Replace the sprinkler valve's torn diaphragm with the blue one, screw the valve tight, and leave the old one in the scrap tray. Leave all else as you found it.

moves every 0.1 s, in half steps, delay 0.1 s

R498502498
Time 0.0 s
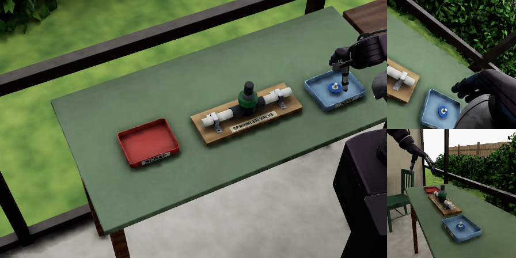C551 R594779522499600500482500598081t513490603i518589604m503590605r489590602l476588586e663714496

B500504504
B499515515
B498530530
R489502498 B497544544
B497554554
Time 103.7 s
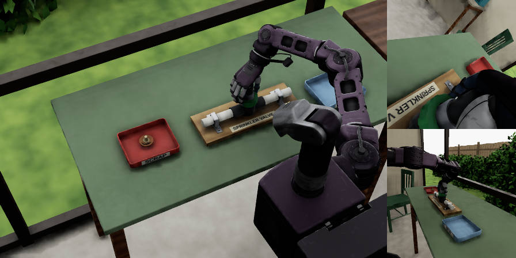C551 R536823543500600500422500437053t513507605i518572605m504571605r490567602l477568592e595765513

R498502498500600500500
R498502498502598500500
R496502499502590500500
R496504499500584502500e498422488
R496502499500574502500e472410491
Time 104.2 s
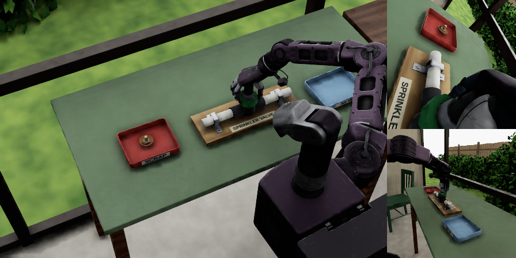C551 R536823543501600500400501510052t513507605i518572605m503571605r489566602l477567592e610756510

R498502500500560500500t505540489i499479497e464426492
R498502498500550498500e477462496
R498504498500550498500e498500500
R496504499500566498500i499478497r500495499e514542508
R496502501502584500500e516566511
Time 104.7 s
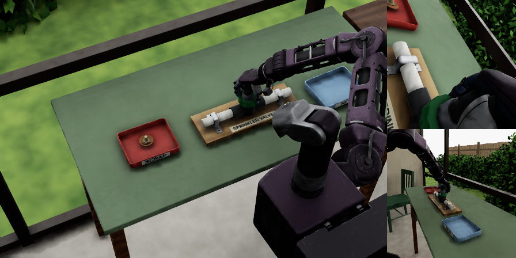C551 R536824543500600499418501557052t512507605i518572605m503572605r489567602l477567592e606743508

R496502503504586501500e502560512
R496502501504576499500t507539489m501486498r501496500
R496502501502566500500
R496502501500562498500r501498500
R496502501500562498500e451498511
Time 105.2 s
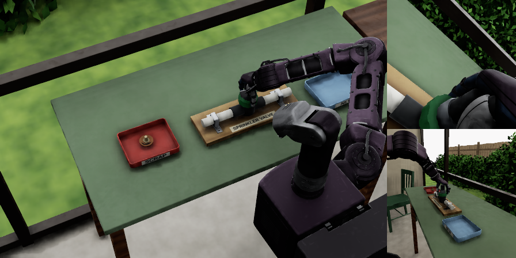C551 R535824543499600500468500595052t512507605i518572605m503572605r489565602l477567592e605753510

R496500501500562498500
R498500500502562498500t510540489r500495499e440486507
R498502500502560498500e438478503
R498500498500550498500t514540489e443476500
R498500498500536498500
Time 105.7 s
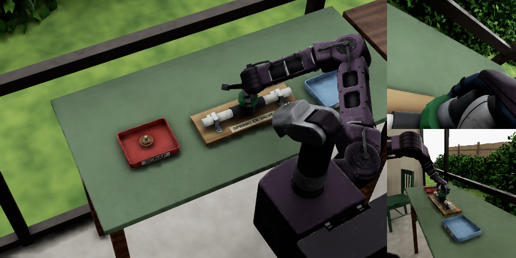C551 R535824543499600500512500599052t508507604i519571605m504572605r490566602l477567592e593751512

R500502498500496500500t519539489i496478496m499485497
Rt522540488i495478496
hold
Rt520540488m499485497
Rr500497500
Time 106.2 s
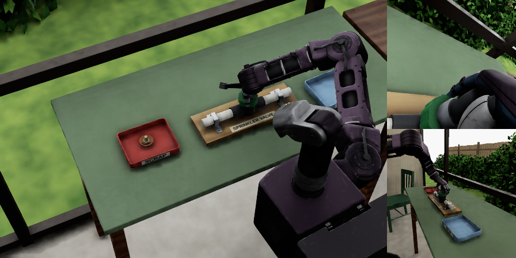C551 R535824543499600500520500598052t508508604i519572605m504572605r489565602l477567592e591750512

R498502498500500500500
hold
hold
hold
R496502499500508498500t514537491i498478497m500487498r500499500
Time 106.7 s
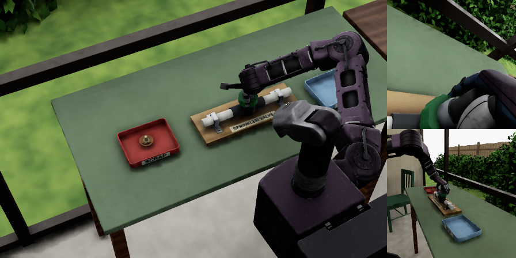C551 R535824543499600500517500598052t510507605i519572605m503572605r489565602l477567592e592750512

R496498499t509517498i498490499m500494499
R496478499500502498500t500499500i500501500m500501500r500501500
R496454499500490498500l500501500
R496418499500478498500t500497500i500503500m500502500r500503500l500504500
R500400498500468498500t500490499i500508500m500508500r500511500l500508500e543448480
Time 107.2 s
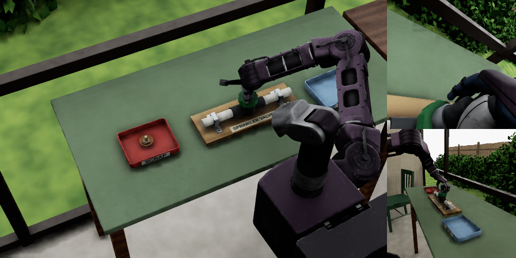C551 R535818543500600500514500599054t510506605i519573605m503573605r489566602l477568592e593748511

R500392500500460500500t502484499i500513500m500516500r500517500l500514497e550446475
R500398500500460500500t502488499i499508500m500511500r501514500e546456475
R500416498500468500500t502495500i499504500m501504500r501510500l500509496e537470481
R500440498500476500500e526480485
R500470498t501501501
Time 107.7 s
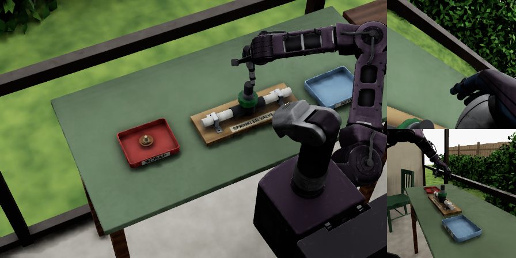C551 R535796543500600500486500599081t512491604i518585605m503586605r489584602l477583589e604737506

hold
R498498500
hold
hold
hold
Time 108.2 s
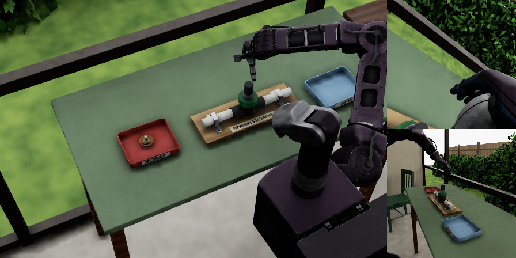C551 R535791543500600500481500598080t513493604i518586605m504585606r490586603l477586587e605736505

hold
hold
hold
hold
hold
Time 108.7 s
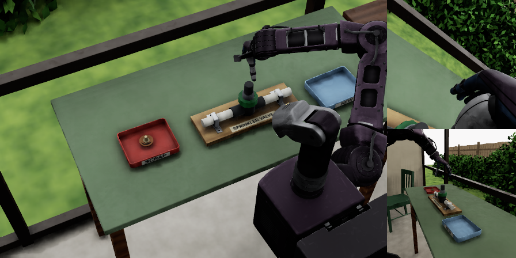C551 R535791543500600500481500598080t513493604i518586605m504585606r490586603l477586587e605736505

hold
hold
hold
hold
hold
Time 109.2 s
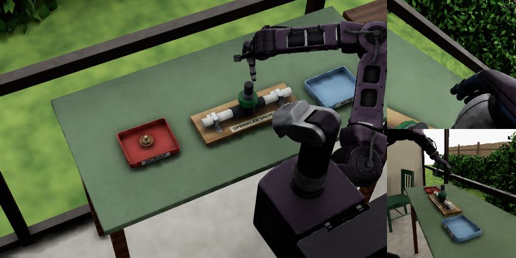C551 R535791543500600500481500598080t513493604i518586605m504585606r490586603l477586587e605736505

done
